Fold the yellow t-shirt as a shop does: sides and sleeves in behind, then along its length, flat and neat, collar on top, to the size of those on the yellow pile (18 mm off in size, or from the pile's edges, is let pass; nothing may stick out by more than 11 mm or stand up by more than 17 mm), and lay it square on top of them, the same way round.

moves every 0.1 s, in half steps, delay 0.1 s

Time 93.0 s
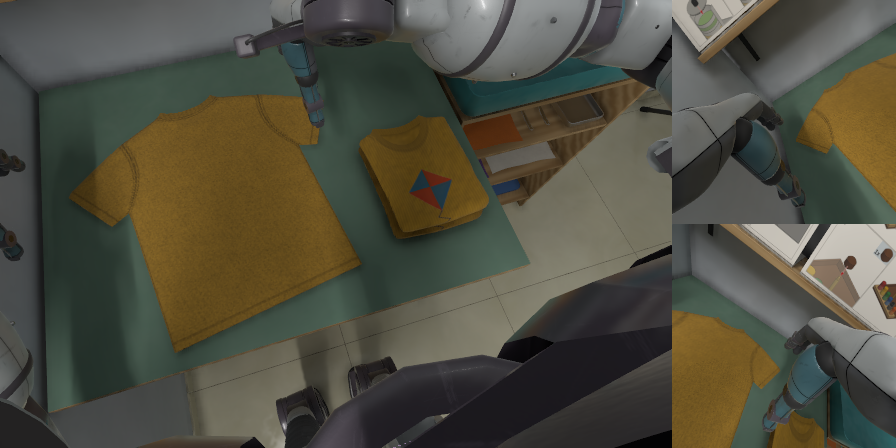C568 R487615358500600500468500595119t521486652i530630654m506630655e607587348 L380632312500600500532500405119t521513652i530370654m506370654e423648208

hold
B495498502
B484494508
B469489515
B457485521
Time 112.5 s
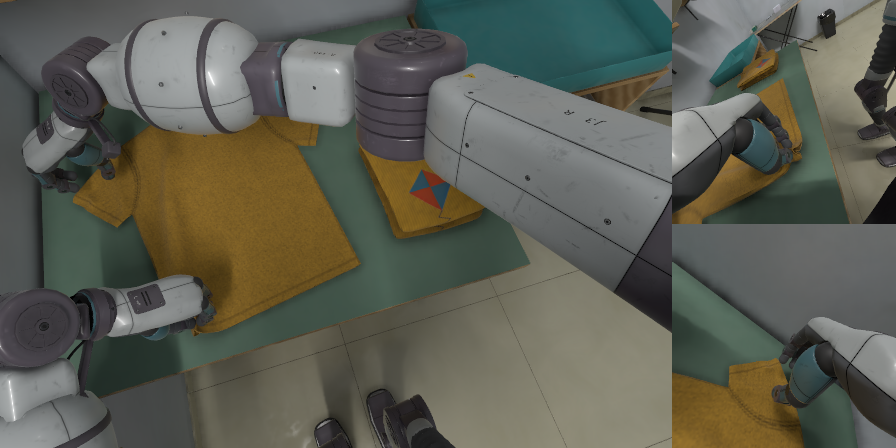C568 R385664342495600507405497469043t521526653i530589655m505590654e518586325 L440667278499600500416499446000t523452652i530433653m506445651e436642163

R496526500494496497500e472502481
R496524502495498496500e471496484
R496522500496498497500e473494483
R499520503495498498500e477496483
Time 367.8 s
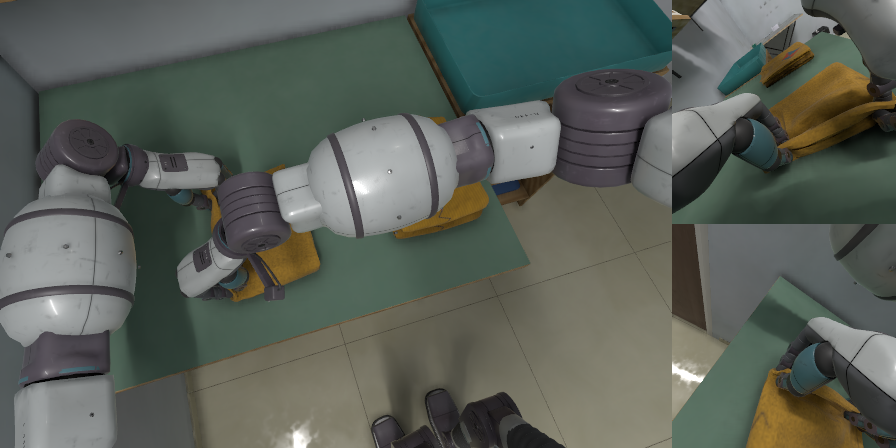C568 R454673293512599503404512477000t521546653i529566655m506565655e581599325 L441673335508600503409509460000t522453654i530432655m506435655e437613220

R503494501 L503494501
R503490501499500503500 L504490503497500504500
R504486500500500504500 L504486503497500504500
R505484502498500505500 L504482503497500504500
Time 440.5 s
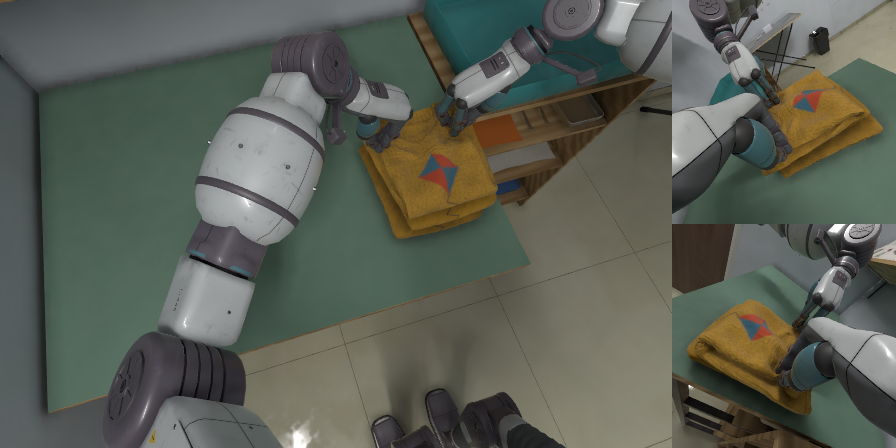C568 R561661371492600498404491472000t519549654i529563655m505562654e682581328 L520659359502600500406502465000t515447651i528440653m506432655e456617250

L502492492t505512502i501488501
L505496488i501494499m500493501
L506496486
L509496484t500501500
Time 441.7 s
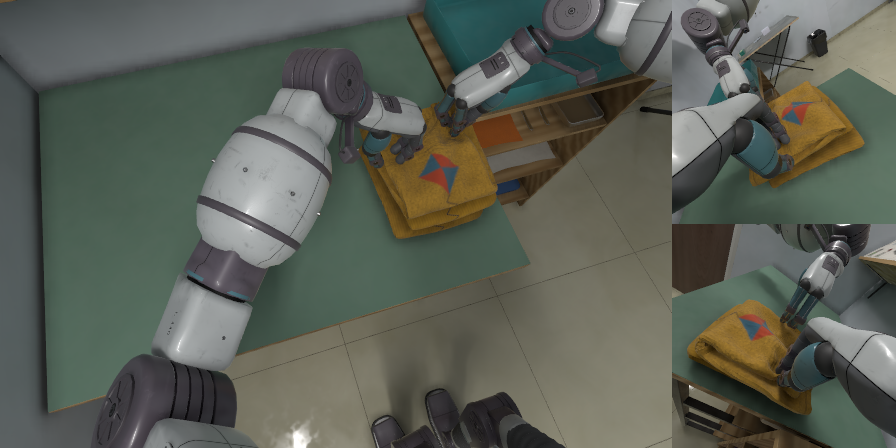C568 R561661371492600498404491472000t519549654i529563655m505562654e682581328 L524658350502600500406501465021t521463653i529421654m506421655e453619243

R498500501 L503508496
L501512497
L500514500
L500514500
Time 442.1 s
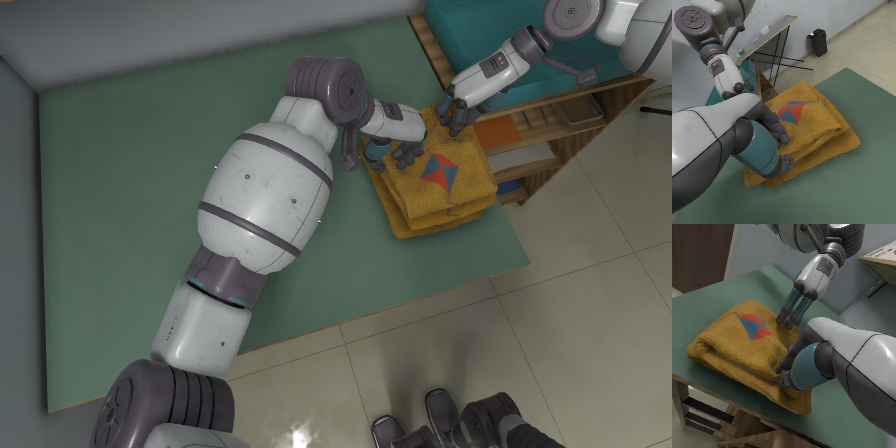C568 R561661371492600498404491472000t519549654i529563655m505562654e682581328 L525660349502600500406502465021t521463653i529421654m506421655e453619242

R500500500 L500512500
L500508500
hold
hold
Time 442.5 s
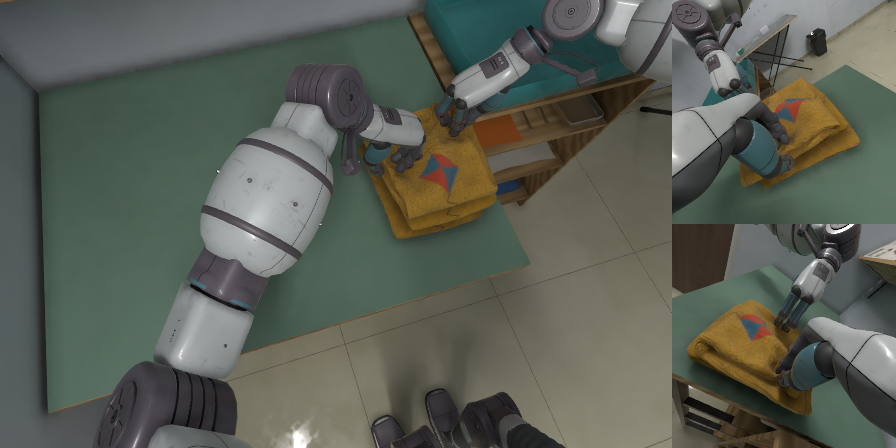C568 R561661371492600498404491472000t519549654i529563655m505562654e682581328 L525662349502600500406502465021t521463653i529421654m506422654e454620242

L500502500t500496500i500502500m500503500
L500504500t500495500i500504500m500505500
Lt500495500m500505500
L501502502t500495500i500504500m500505500
L501502502t500496500i500504500m500505500
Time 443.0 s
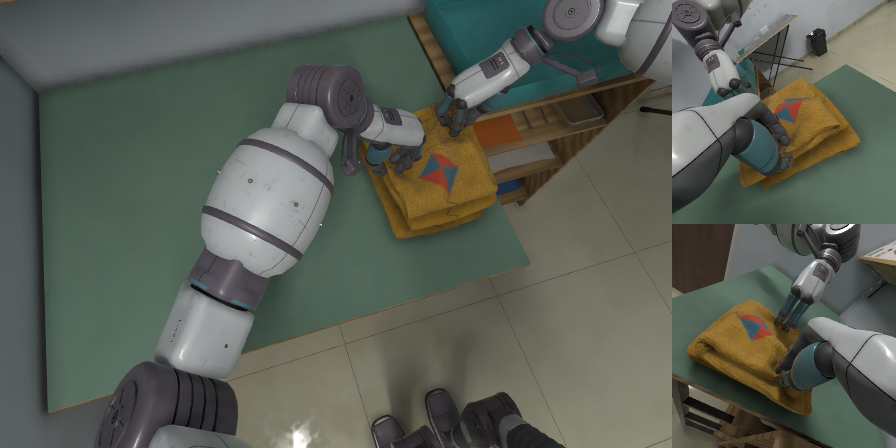C568 R561661371492600498404491472000t519549654i529563655m505562654e682581328 L525663349502600500406502465011t521457653i529425654m506427655e454620242

Lt500495500i500504500m500505500
L502502499t500495500i500504500m500505500
L503502501t500495500i500504500m500506500
Lt500495500i501505500m500506500
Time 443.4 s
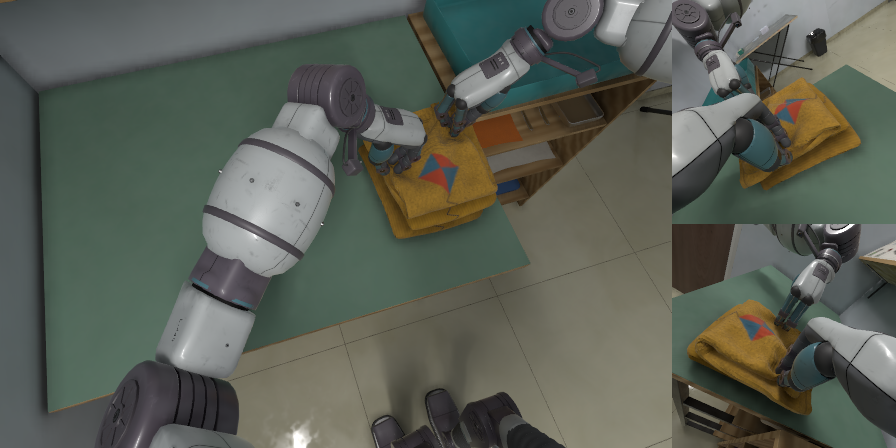C568 R561661371492600498404491472000t519549654i529563655m505562654e682581328 L526663349502600500406502465002t522453654i529429655m506432655e454620242

L501502502t500494500i501505500m500506500
L503504501t500493499i500506500m500506499
L503504501t500497499i500506500
L503504501i500507499m500503499
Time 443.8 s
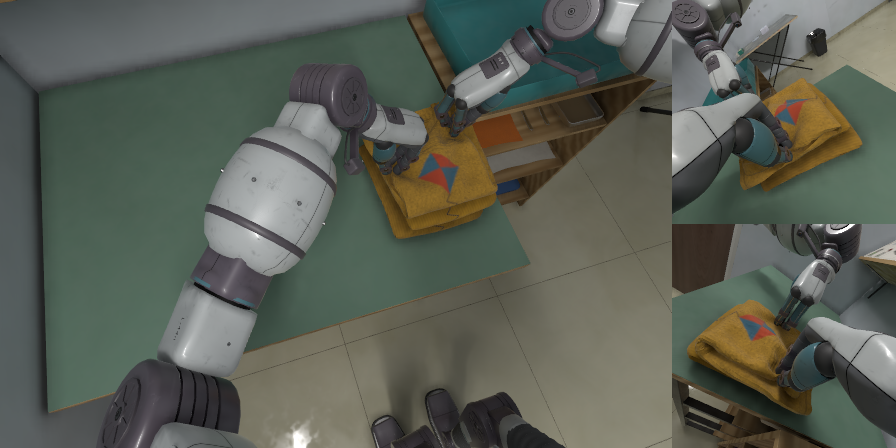C568 R561661371492600498404491472000t519549654i529563655m505562654e682581328 L526663349502600500406502465000t522452655i530433656m505436656e455620243

L503502501t500489497i500505498m501504498
Lt501478493i499510495m501507497
L500498500t503469488i499516492m501509495
L500496500t503468487i499518492m501510495
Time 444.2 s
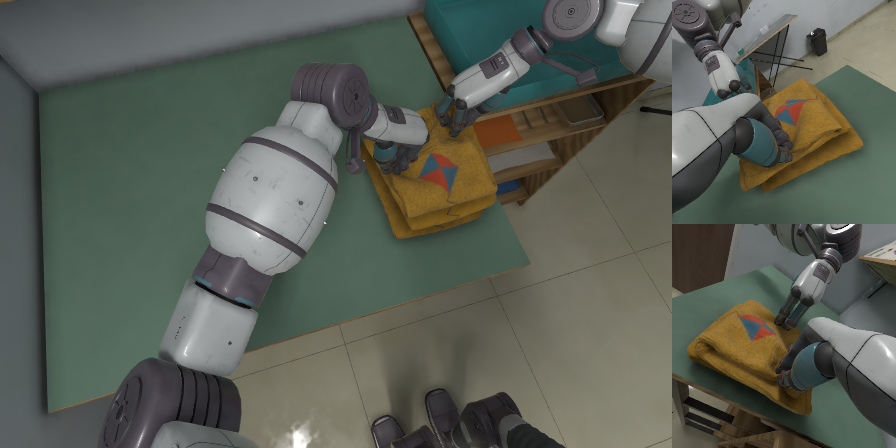C568 R561661371492600498404491472000t519549654i529563655m505562654e682581328 L526662350502600500406502465000t521451654i530436655m506438655e455620243

L498496501
L498496501i497515493
L498496501
L496496502
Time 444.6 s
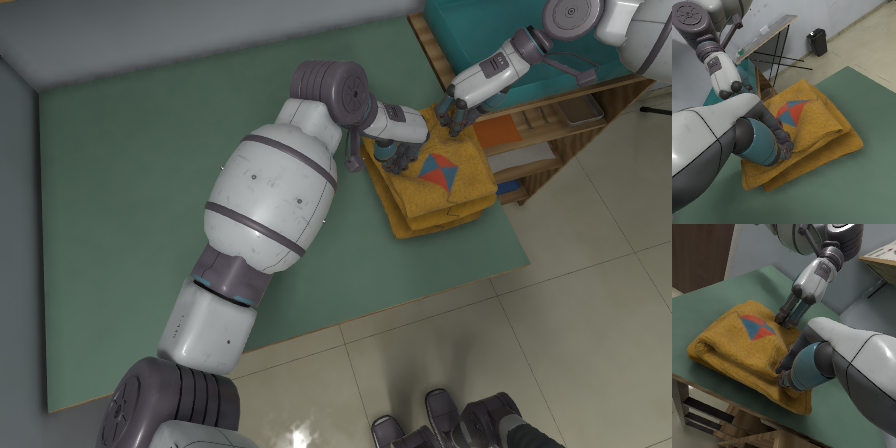C568 R561661371492600498404491472000t519549654i529563655m505562654e682581328 L526661350502600500406502465000t521446653i531437654m506437656e454620243

L494498501
L492500502t504474489
L493500504
L493500504
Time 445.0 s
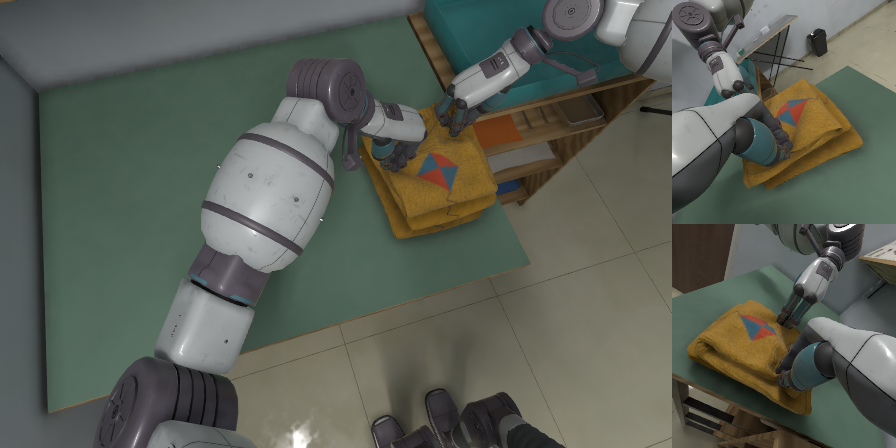C568 R561661371492600498404491472000t519549654i529563655m505562654e682581328 L525661350502600500406502465000t520446653i530436655m506437656e454619243

L495500503
hold
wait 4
L499500498
R501500497 L501500497
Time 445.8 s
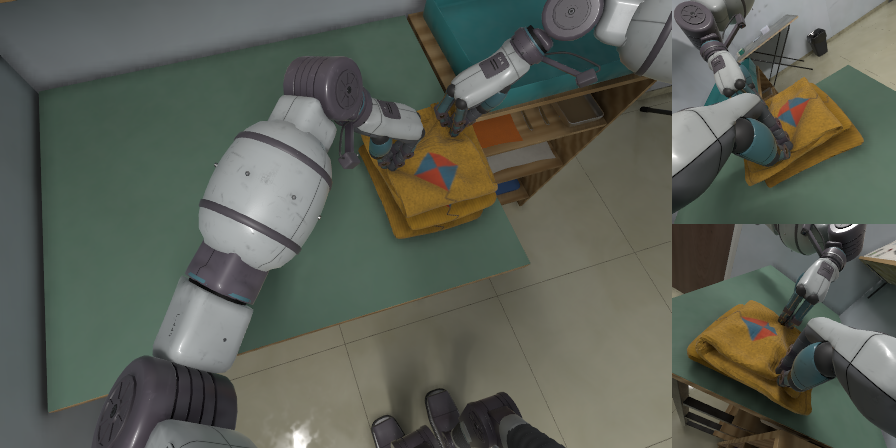C568 R561661371492600498404491472000t519549654i529563655m505562654e682581328 L524661351502600500406502465000t520446653i530436655m506436656e454619243

L502500495
R501500497 L503502494
R500502496 L503502494
R502502495 L503500494
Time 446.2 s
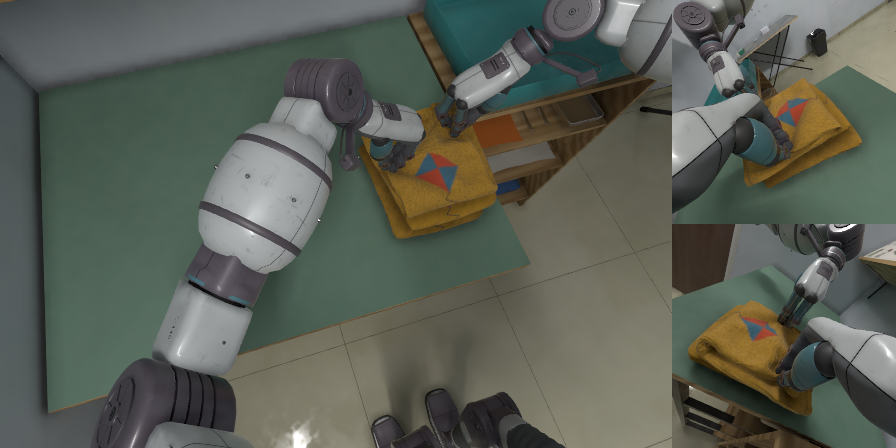C568 R561661371492600498404491472000t519549654i529563655m505562654e682581328 L524661350502600500406502465000t520446653i530436655m506436656e454619243

R502500495 L503500494
L503500494
R501500497 L503500494
R501500497 L502500495
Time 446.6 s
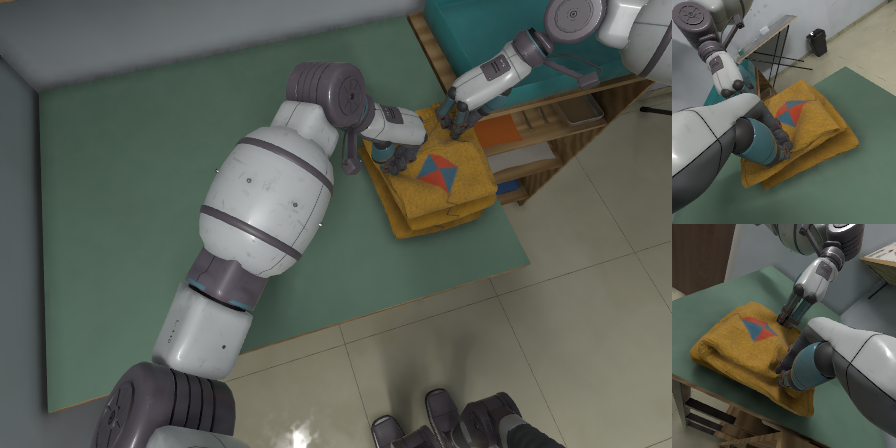C568 R561661370492600498404491472000t519549654i529563655m505562654e683581328 L525661348502600500406502465000t520446653i530436655m506436656e453620242

R501500497 L503500496
R501500497 L503500496
hold
hold
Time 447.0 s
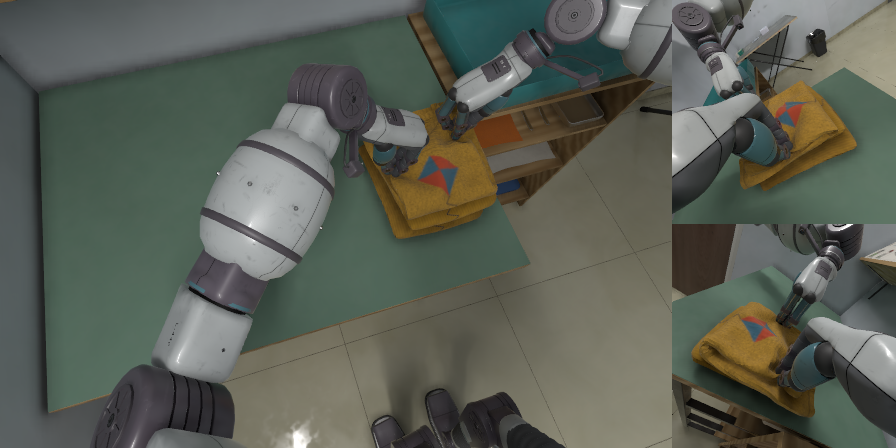C568 R562661369492600498404491472000t519549654i529563655m505562654e683581327 L526661347502600500406502465000t520446653i530436655m506436656e453620241

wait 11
R502500499t506531488 L497500499
R504500500t505523491i500488495m501496497 Lt504482493i499511495m500507495
R505500502t504506496i501502499m501505499 L495500498t502499498i499499499m500496498
R505502502t503493499i501509500m501512501 Lt502511500i500487501m500488500
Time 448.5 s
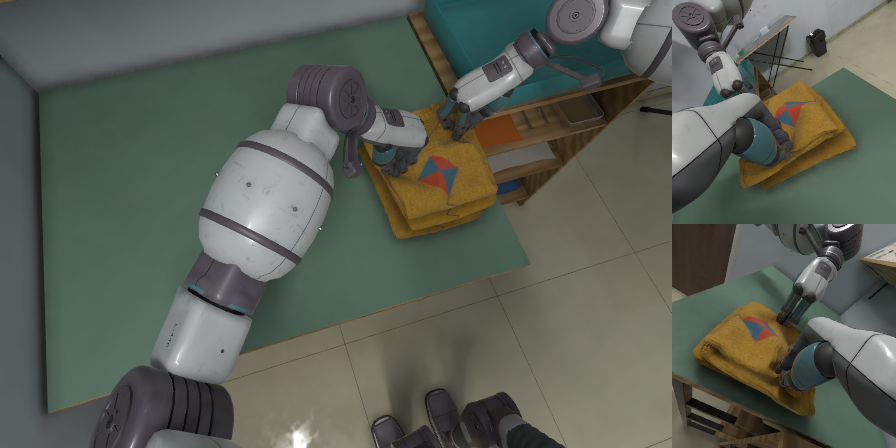C568 R562661369492600498404491472000t519549654i529563655m505563654e683580327 L525661347502600500406502465000t520446653i530435655m505436656e453620241

R504502503t503491499i500513500m500513501 L497500499t502513500m501488499
R504500503t503490500i500514500m500510501 L497500499t502513501i500492500
Rt501495500i500506500m500504500 Lm500497499
R503498501t500499500m500501500 L497500499t500503501
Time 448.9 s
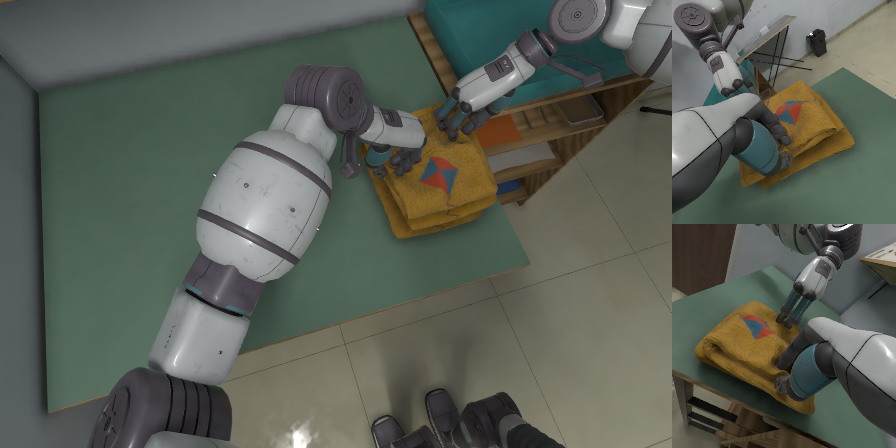C568 R563661370492600498404491472016t522540653i530577655m506577654e684580327 L525661347502600500406502465014t522458653i530424655m506424654e453620240

R502496499i500498500m500499500 L499498498
R502492499 L499492498
R501486497t500502500i500498500 L500488500
R501482497t500500501i500499500 L500484500
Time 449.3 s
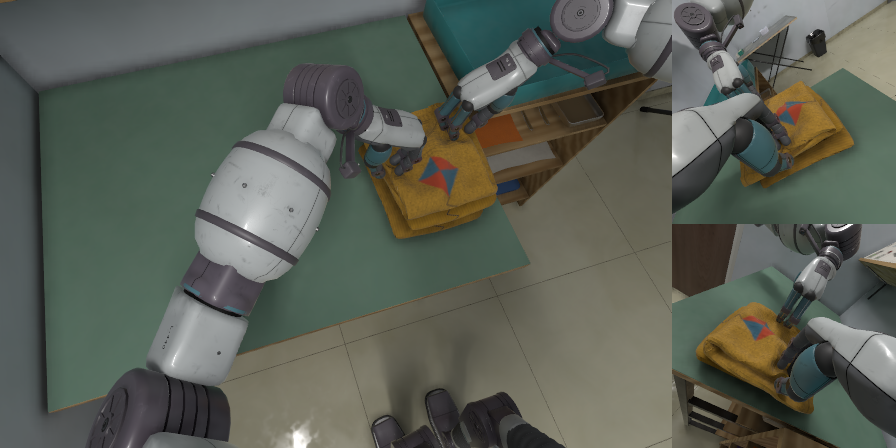C568 R564659369492600498404491472015t522540653i530576655m506576654e685580327 L524659347502600500406502465016t522460654i530424654m506424654e452619240

R500484496 L501484497
R501486493 L502486495
R500488484499500498500 L505490493501500497500
R500488475e509486500 L510490490
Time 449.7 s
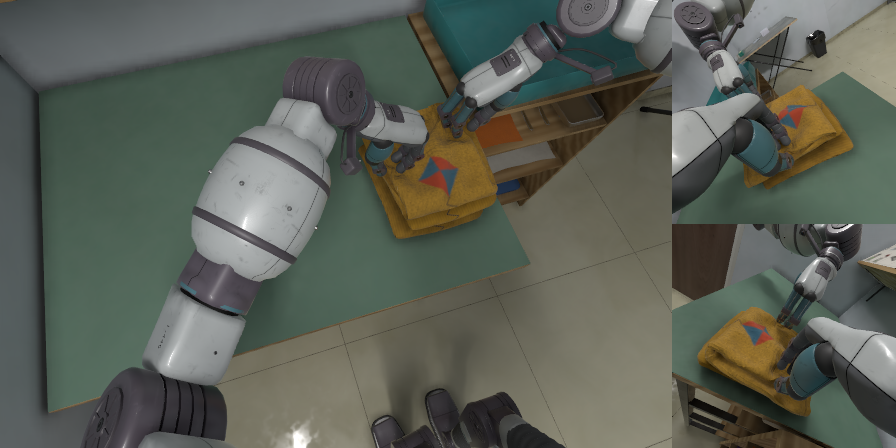C568 R564656367492600498404492472015t521540654i530575655m506576654e686578326 L525656346502600501406502465016t522460654i530424654m506424654e451619240

R501492468501500497500 L515492485501500497500
R501492463501500497500 L517492484501500497500
R502496461501500497500 L516496483501500497500
R501496463501500497500 L517496484501500497500
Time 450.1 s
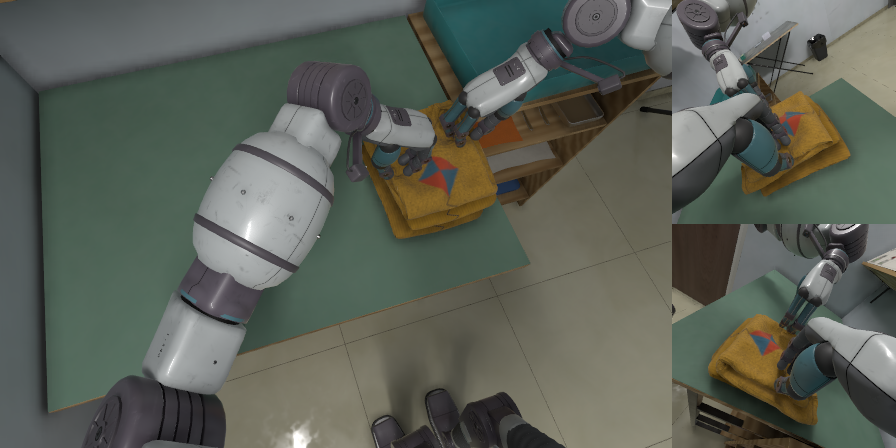C568 R564654360494600499404494472015t521540654i530575655m506576654e689576325 L528655342504600501406504465016t522460654i530424654m506424654e451619238

R500498466 L515500485
R501502468 L513502486
R502504470 L511502487
R502506470 L511504487
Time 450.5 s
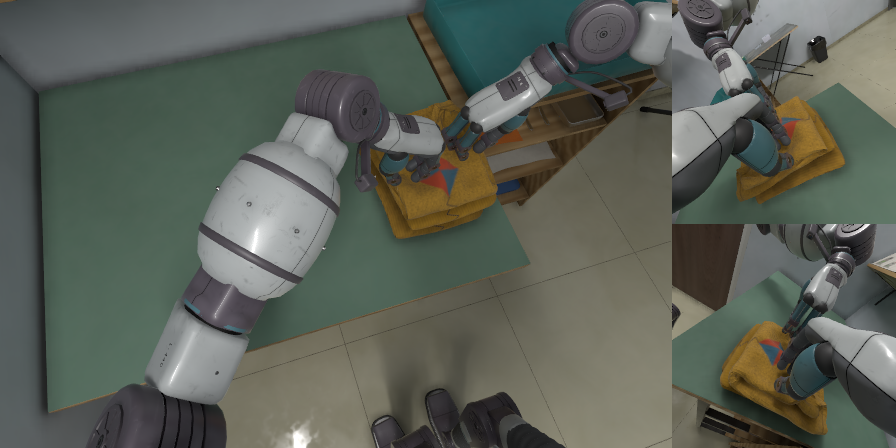C568 R564654353495600499404495472015t521540654i530575655m506576654e691575324 L531655340505600502406505465016t522460654i530424654m506424654e451620236

R502506470 L511506487
R502506474 L510506488
R501504486 L505504493
R500502496
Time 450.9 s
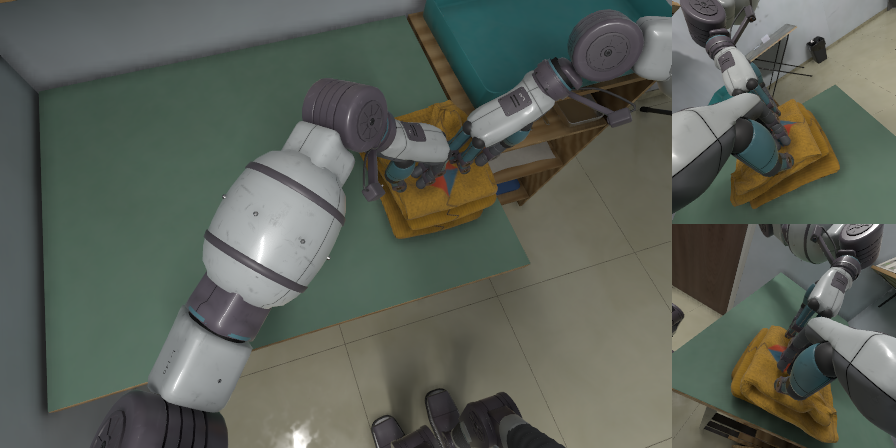C568 R564655347495600499404495472015t521540654i530575655m506576654e693576322 L533656337505600502406505465016t522460654i530424654m506424654e452621234

hold
hold
R500504500 L500504500
R500508500 L500508500
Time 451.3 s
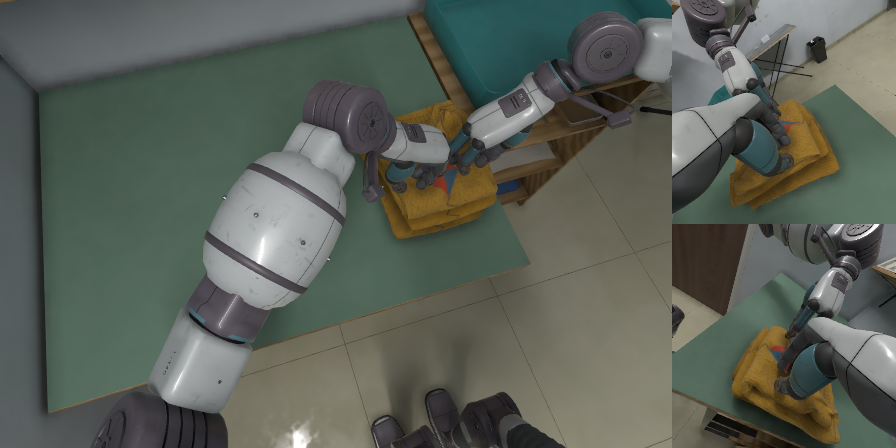C568 R564656347495600499404495472015t521540654i530575655m506576654e693576322 L533656337505600501406505465016t522460654i530424654m506424654e452621234

R500512500e496498505 L500514500
R500514500 L500516500
R500516500 L500516500
R500516500 L500516500
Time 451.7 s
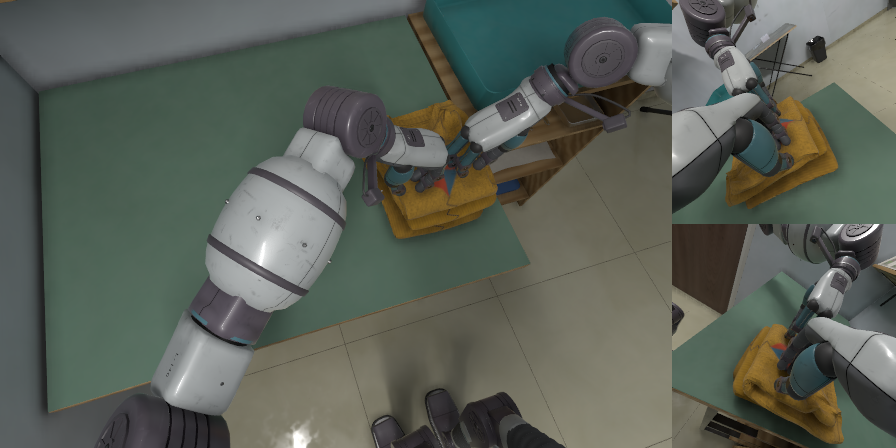C568 R564658347495600499404495472015t521540654i530575655m506576654e693576323 L533659337505600501406505465016t522460654i530424654m506424654e452622234

R500512500 L500514500
R501510497 L500512500
R501506497 L502506499
R501502497 L503502496
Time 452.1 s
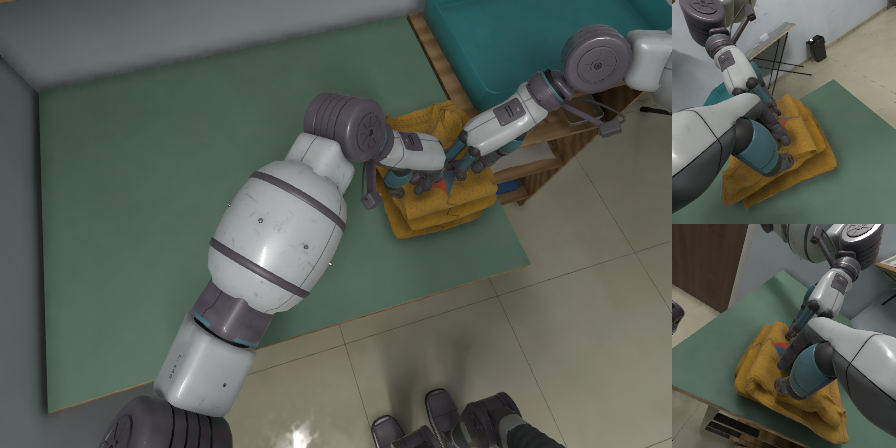C568 R564661347495600499404495472015t521540654i530575655m506576654e692577322 L533662337505600501406505465015t522460654i530424654m506424654e453623233

R502500495t500500499 L503500494
R502502492 L502502492t500499499
R504502491 L502500490
R504500491 L502500490
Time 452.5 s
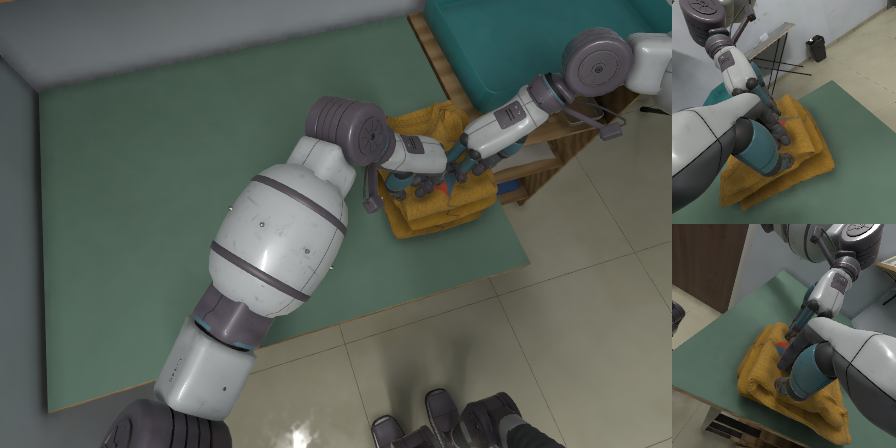C568 R565661346495600499404495472015t521540653i530575655m506576654e693577322 L534662335505600501406505465015t522459653i530424654m506424654e452623232

R504498491 L504500491
R502500492 L504500491t500501500
R502500492 L502500492t500497500i500502500m500501500
R502500492 L501500493t500494499i500504499m500502500
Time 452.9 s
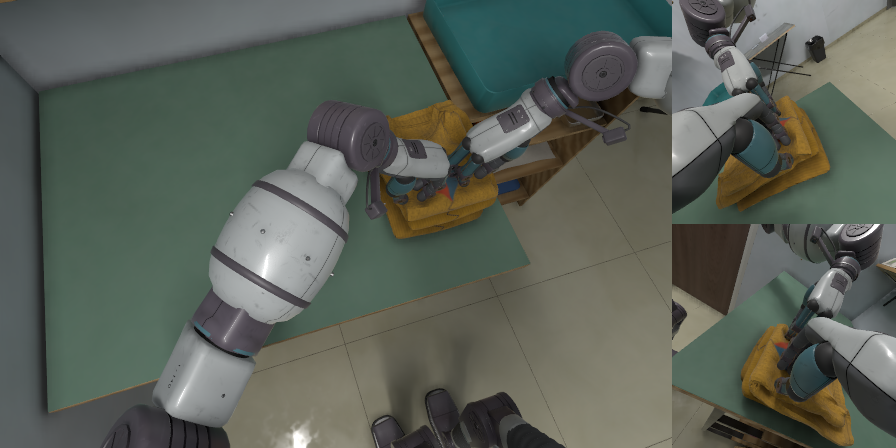C568 R565661344495600499404495472015t521540653i530575655m506576654e694577321 L534662334505600502406505465015t522459653i530424654m506424654e452623231

R503500494i500501499 L502500495
R502500495 L502500495
Rt500500501 Lt501500500
Ri500500501 Lt500502501i500500501
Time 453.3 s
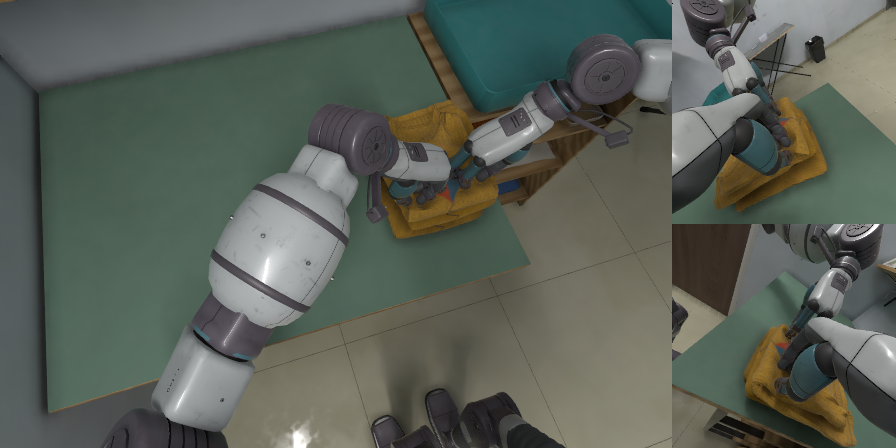C568 R566661343495600499404495472016t521540653i530576654m506576654e695577321 L535662332505600502406505465007t522454652i530428654m506426654e452623230

Li500499501
Rt500501500
Lm500501500
hold
Lt500501500
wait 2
R501500497 L501500497
hold
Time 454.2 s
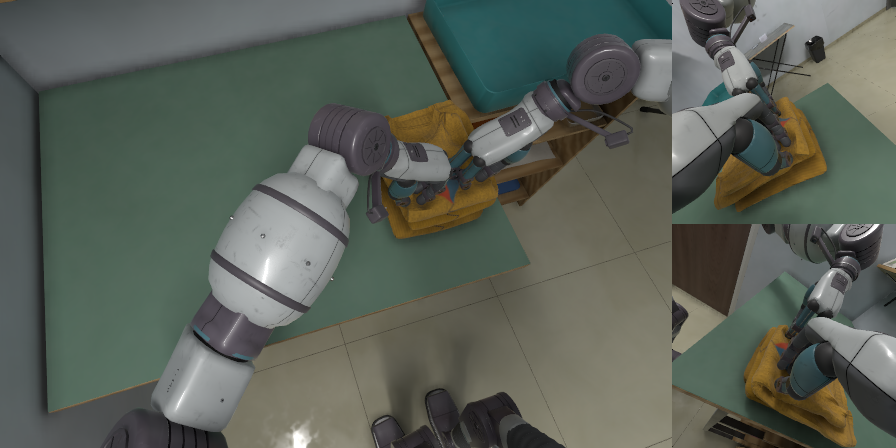C568 R566661342495600499404495472015t521540654i530576655m506576654e695577321 L535662332505600501406505465010t521457653i530427654m506427654e452623230

R502500495 L502502495
R503500494t501500499 L503502494
R503502494 L503500494
R502502495 L502500495
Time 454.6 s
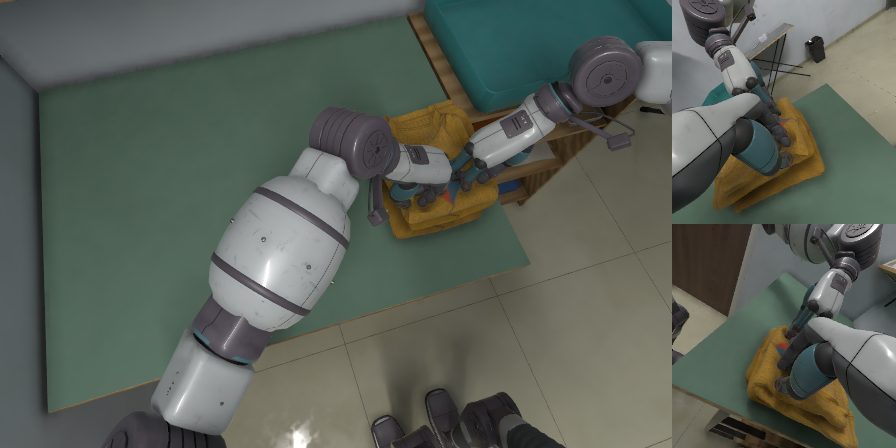C568 R566661341495600499404495472014t521541653i530576655m506576654e695577320 L535662331505600502406505465010t521457653i530427654m506427654e452624229

R502500495 L502500495
L502500495
R501494497 L501494497
R501490497 L500490500
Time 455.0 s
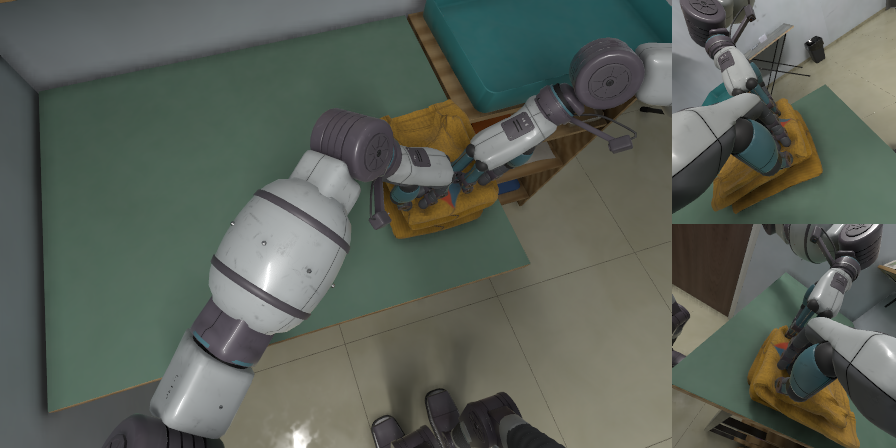C568 R566661341495600499404495472015t521541653i530576655m506576654e696577320 L535662330505600501406505465010t521457653i530427654m506427654e451624228

R500486500t500499501 L498486501
R501486502 L499486498
R503484501 L497484499
R503484501t500501500 L497484499500498500500
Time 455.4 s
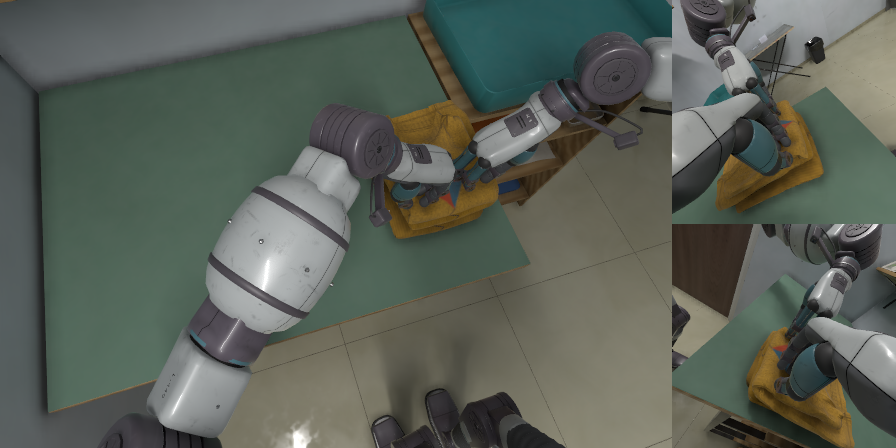C568 R567657340495600499404495472016t521539653i530576655m506576654e697575320 L535658330505600502406505465010t521457653i530427654m506427654e451623229

R505486504500508500500 L496484502500490500500t500503500i500497500m500498500
R505488509497518499500 L493486504498482501500
R507486512497522499500 L488486504498478501500i500498500
R507484517500524500500 L486486508500476500500
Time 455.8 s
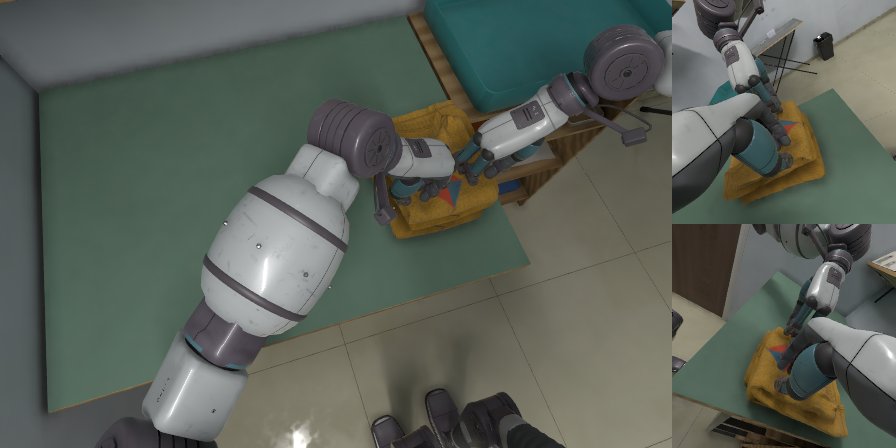C568 R568654342495600498402495482015t522540653i530576655m506576654e699573319 L533655331504600501411504454015t521460653i530424654m506425654e450623227

R510484524500526500500 L481486510500476500500
R512486527500526500500 L478484514498476501500
R509488529498524501500e512484496 L476486515498474501500
R510490531497526499500 L477490517498474501500
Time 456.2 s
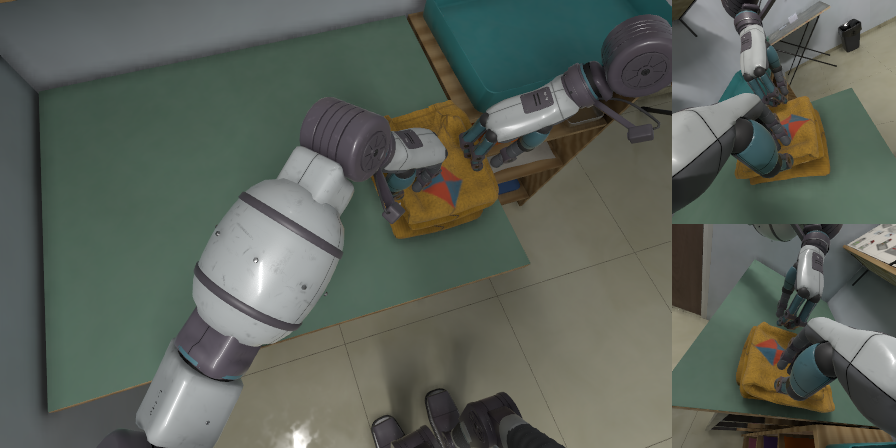C568 R570651347495600498400495499015t522540653i530576655m506576654e702571317 L530652333504600501420504440015t521460653i530424654m506425654e449623225

R510492531499528498500 L477492517498474501500
R508494528500528500500 L481494515498472501500
R506494524500530500500 L480494513500472500500
R506496524500532500500 L480494513501470502500
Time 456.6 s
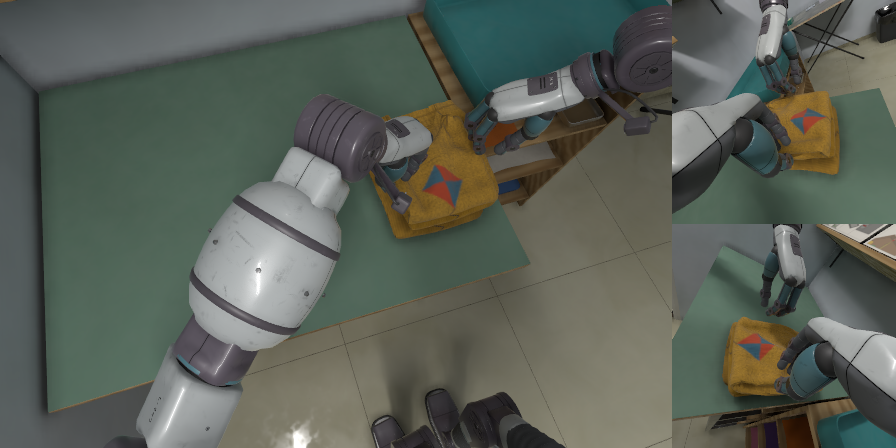C568 R572649354495600498403496523015t522540653i530576655m506576654e704570316 L524650337504600501436503423015t521460653i530424654m506425654e450624223

R506496524500532500500 L481494515499470503500
R504496525498532501500 L481496515499470503500
R504498525497534499500 L482496517501470502500
R503498523499534498500 L483498516501470502500
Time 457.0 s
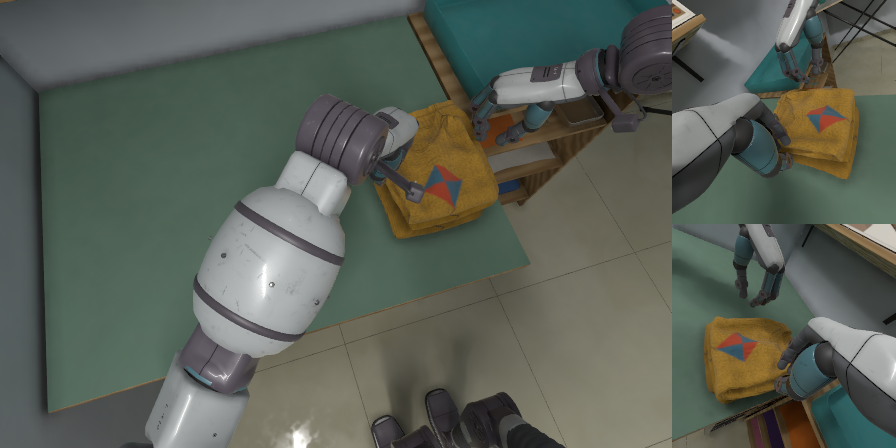C568 R573649359494600497410496544015t522540653i530576655m506576654e705571314 L520649340503600501453502412015t521460653i530424654m506425654e452626222

R503496523500532500500 L483496516499472503500
R503498523500530500500 L482496514499472503500
R502500521500530500500 L482498514499472503500
R501500520499530498500 L483500516498472501500
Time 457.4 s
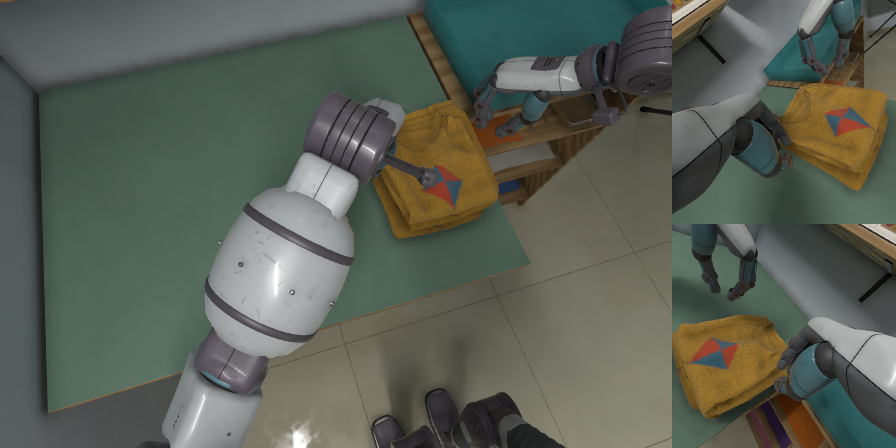C568 R574648364494600498424497564015t522540653i530576655m506576654e705574313 L516648343502600501473501404015t521460653i530424654m506425654e456629222

R501498520499528498500e491510505 L483498516500474500500
R501498520498528501500e491508505 L483498516501476502500
R500500518500526500500 L485498515499476503500
R500500518499524498500 L487498514499476503500
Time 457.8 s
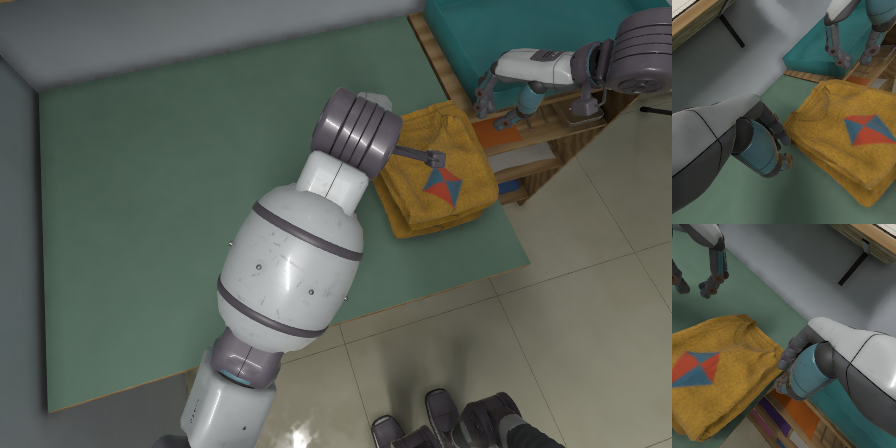C568 R574648369493600498441498581015t522540653i530576655m506576654e702577314 L512648347501600500495500400015t521460653i530424654m506425654e461632224

R500500516499524498500 L487500514499478503500
R500498516500522500500 L489500513499480503500
R500500513500520500500 L488500511501482502500
R499500512499518498500 L490500510500484500500
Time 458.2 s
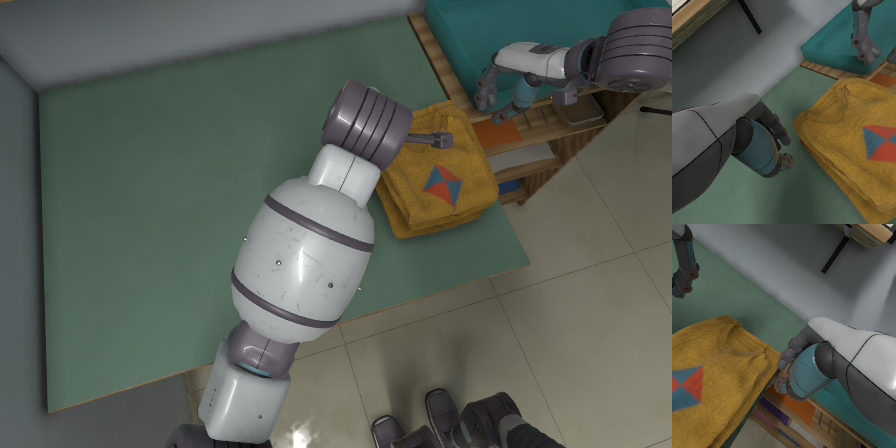C568 R574648372493600498456499590015t522540653i530576655m506576654e700580315 L509648350500600500511500401015t521460653i530424654m506425654e465634226

R499500507499510498500
hold
L500500500501500502500
hold
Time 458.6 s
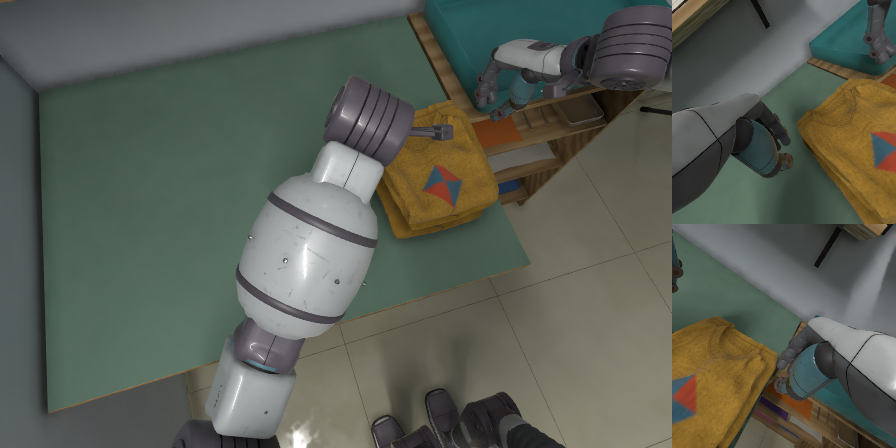C568 R574648373494600498460500592015t522540653i530576655m506576654e698581315 L509648350500600500515500401015t521460653i530424654m506425654e466634227

hold
R503502501499502503500t500499500i500501500m500501500
R506504503498502505500t500495500i500504500m500505500
R511508503498502508500t500492500i500508500m500508500
